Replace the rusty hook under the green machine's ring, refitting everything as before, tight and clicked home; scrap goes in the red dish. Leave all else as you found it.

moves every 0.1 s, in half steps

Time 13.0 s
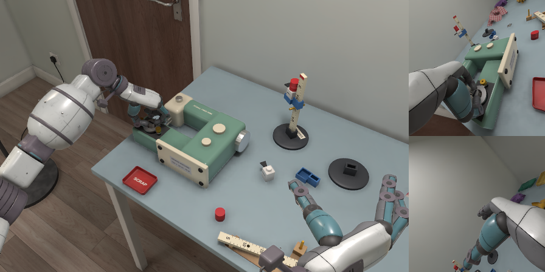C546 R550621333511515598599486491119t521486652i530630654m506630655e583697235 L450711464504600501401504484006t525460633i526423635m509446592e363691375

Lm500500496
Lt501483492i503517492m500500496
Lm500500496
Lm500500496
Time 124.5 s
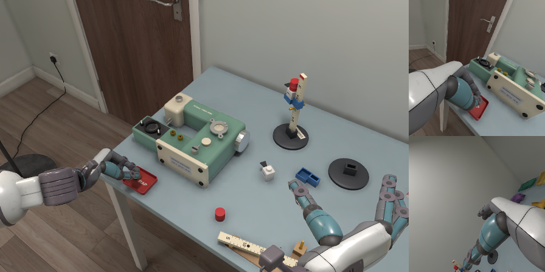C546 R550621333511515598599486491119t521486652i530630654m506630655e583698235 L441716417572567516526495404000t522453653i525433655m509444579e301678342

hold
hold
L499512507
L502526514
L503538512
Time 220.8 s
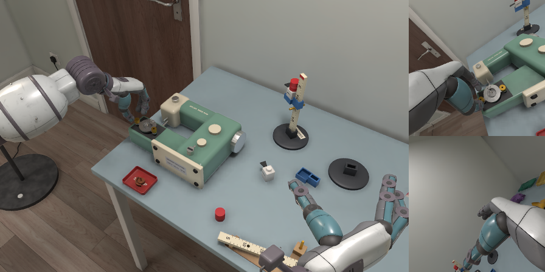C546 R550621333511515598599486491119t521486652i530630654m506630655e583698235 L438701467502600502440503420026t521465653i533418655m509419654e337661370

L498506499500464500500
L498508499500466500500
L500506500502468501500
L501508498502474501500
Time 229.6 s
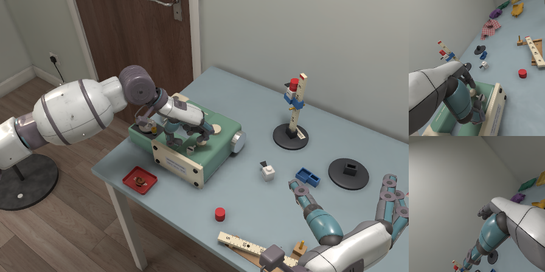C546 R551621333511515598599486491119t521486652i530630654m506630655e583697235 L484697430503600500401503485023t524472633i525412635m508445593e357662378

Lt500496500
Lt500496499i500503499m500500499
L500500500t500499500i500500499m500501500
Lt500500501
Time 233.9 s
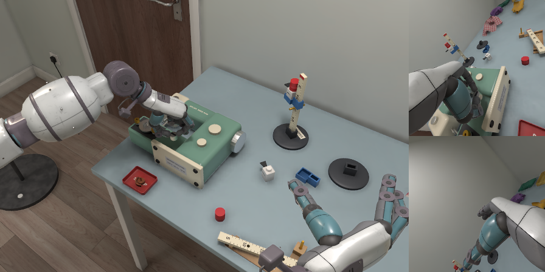C546 R550621333511515598599486491119t521486652i530630654m506630655e583698235 L469700442503600500401503486006t524462633i527426635m509444578e353663376

L426504569
L427502568e491498495
L427504568502500501500e496492499
L433504564
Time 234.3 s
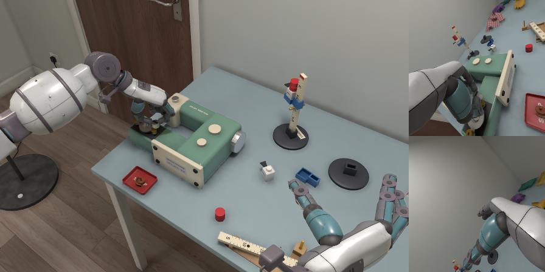C546 R550621333511515598599486491119t521486652i530630654m506630655e583697235 L454701456503600501401503486006t524462633i527426635m509444578e351663376

L440506557
L459508539
L478514521
L492512507
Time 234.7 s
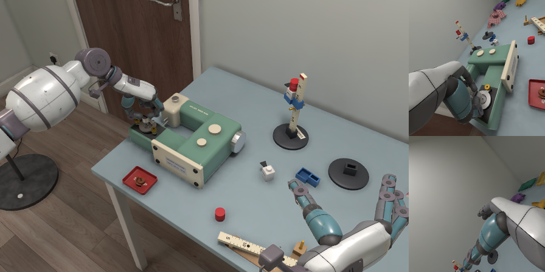C546 R550621333511515598599486491119t521486652i530630654m506630655e583698235 L447703464503600501401503486006t524462633i527426635m509444578e352665376

hold
L500500500
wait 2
L503504500500496500500
L504508501500492500500
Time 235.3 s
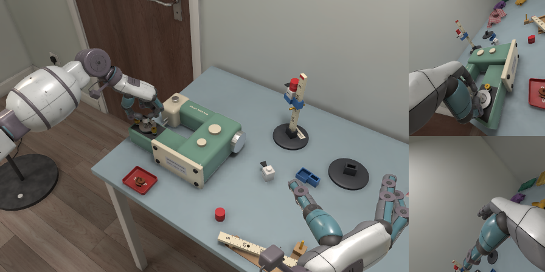C546 R550621333511515598599486491119t521486652i530630654m506630655e583698235 L447703464503600501401503486006t524462633i527426635m509444578e351665376

L504510501499492502500
L502508501497494500500
L502508501
L500510500
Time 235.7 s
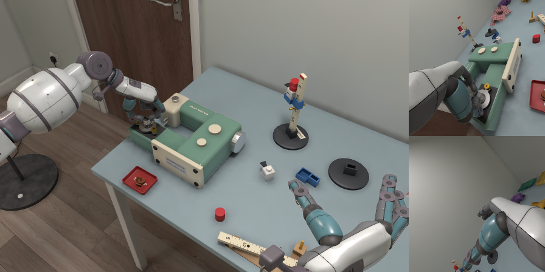C546 R550621333511515598599486491119t521486652i530630654m506630655e583698235 L447705464502600500402502481006t524462633i527426635m509444578e351665376

L500510500
L500512500
L500514500
L500516500
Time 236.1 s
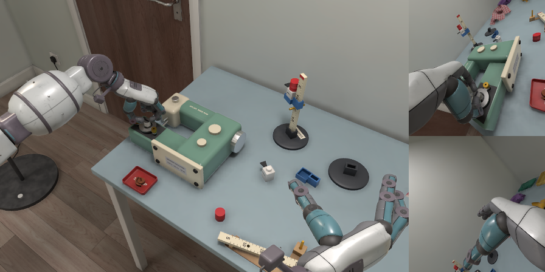C546 R550621333511515598599486491119t521486652i530630654m506630655e583698235 L447708464502600500402502481006t524462633i527426635m509444578e351667376

L500510500
hold
hold
L500506500t503481491i503518490
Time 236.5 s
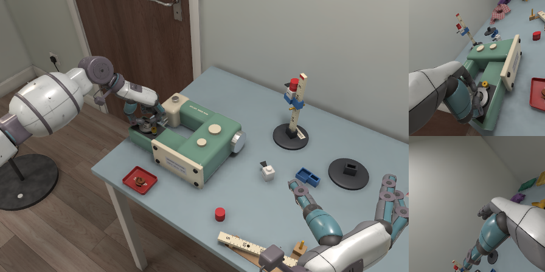C546 R550621333511515598599486491119t521486652i530630654m506630655e583698235 L447709464502600500402502481006t524462633i527426635m509444578e351667376

L500512500
L500516500
L500516500
L500518500
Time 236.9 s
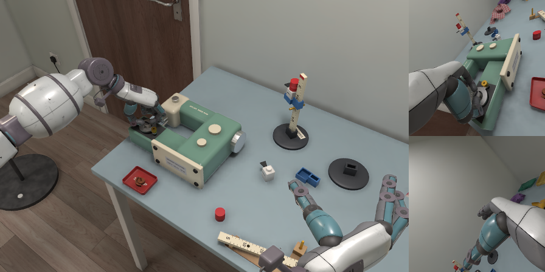C546 R550621333511515598599486491119t521486652i530630654m506630655e583698235 L447710464503600500402503480006t524462633i527426635m509444578e351668376

Le497498498
hold
hold
L500510500
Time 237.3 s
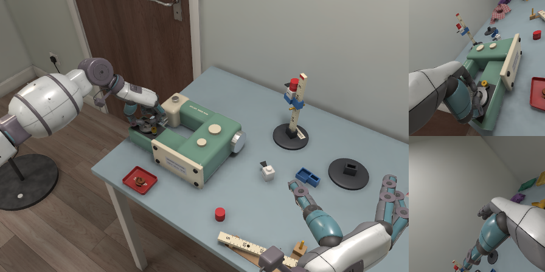C546 R550621333511515598599486491119t521486652i530630654m506630655e583698235 L447710464503600500402503480006t524462633i527426635m509444578e351667375

L500506500
L500500500
L500496500
hold
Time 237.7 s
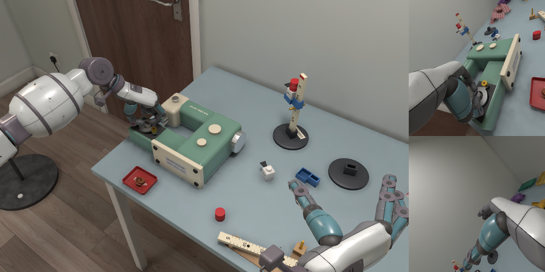C546 R550621333511515598599486491119t521486652i530630654m506630655e583698235 L447710464502600499402502481006t524462633i527426635m509444578e351667376

hold
Lt503485494i503514493
Lt501495498i501505498
Lt500501500i499500500
Li499499500
Lt500501500
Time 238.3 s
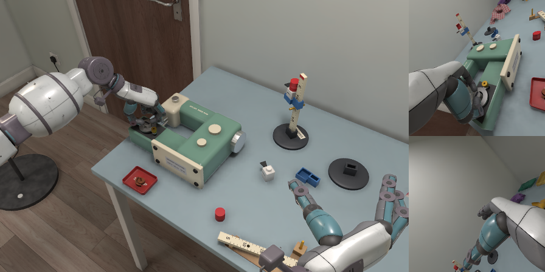C546 R550621333511515598599486491119t521486652i530630654m506630655e583698235 L447710464502600500402502481007t524463634i527425636m509444578e351667375

L500500500t500502500i500499500
Lt500504500i500497500
Lt500505500i499493499m500501504
Lt500503500i499494499m500501507
Lt500499500m500500507
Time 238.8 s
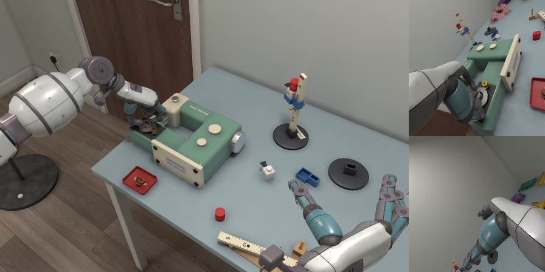C546 R550621333511515598599486491119t521486652i530630654m506630655e583698235 L447710464502600500402502481014t524467633i526419635m509445582e351667376

L500498500m499500508
L500488500t500499500m499500507
L500474500m500500506
L500452497m500500503
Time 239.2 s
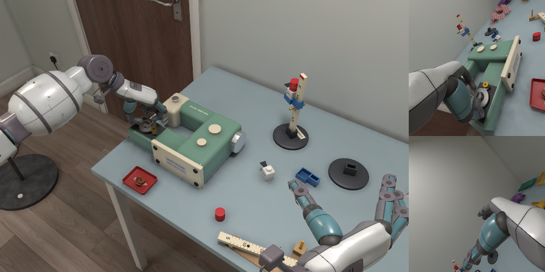C546 R550621333511515598599486491119t521486652i530630654m506630655e583698235 L447707464502600500402502481013t524466633i526418635m508446591e351666376

L497434490t500502500i500498500
L494422475t500506500i499495500e481466495
L489422461t500509501i499492500
L487428455t499510503i498490503
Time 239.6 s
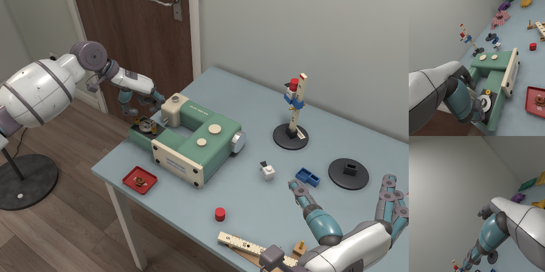C546 R551621333511515598599486491119t521486652i530630654m506630655e583698235 L446693459502600500402502480021t524471634i525413635m508446592e348660375

L487438457t496510509i497489509
L490456467t496510513i497490513
L495472481t499510514i498492513
L497490490i499496508
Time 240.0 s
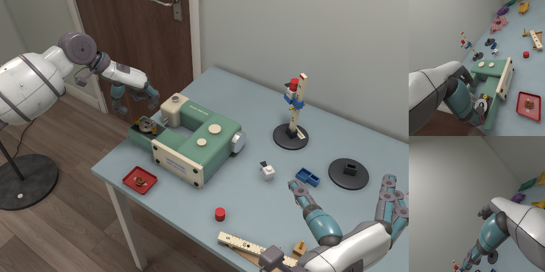C546 R550621333511515598599486491119t521486652i530630654m506630655e583698235 L444683453502600500402502480039t521482645i522400647m508446592e342658373

L498498499500500500500t501503505i500498504
hold
L500500500
hold
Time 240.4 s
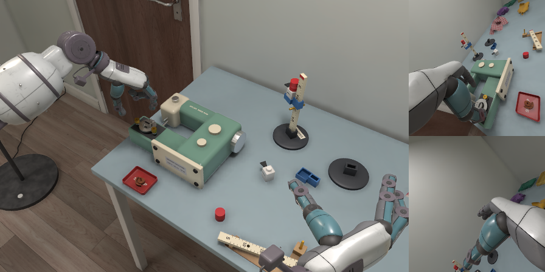C546 R550621333511515598599486491119t521486652i530630654m506630655e583698235 L444682452502600500402502480045t522487653i521397653m508446592e342658372

hold
hold
hold
hold
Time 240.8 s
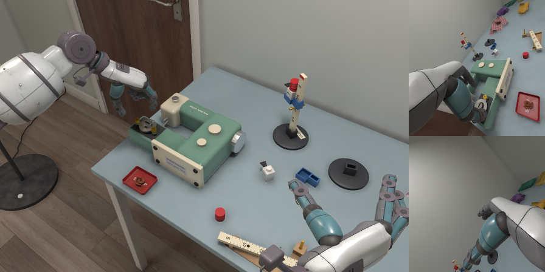C546 R550621333511515598599486491119t521486652i530630654m506630655e583698235 L444682452502600500402502480045t522487652i521397653m508446592e342658372

hold
hold
hold
hold
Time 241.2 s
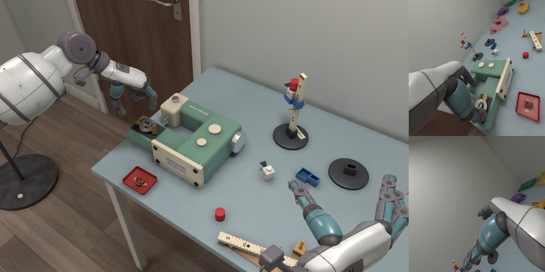C546 R550621333511515598599486491119t521486652i530630654m506630655e583698235 L444682452502600500402502480045t522487652i521397653m508446592e342658372

done
